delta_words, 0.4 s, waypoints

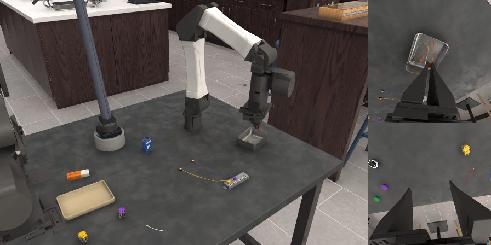R -299 454 397, -1 100 1, 81 0 58, 75. L 245 504 893, -1 100 -3, 88 0 -47, 7. Camera 575, 0 48 88, 100 0 0

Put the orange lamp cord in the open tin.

R right 0 L left 11 down 42 near 24 tipaway 0 close 5
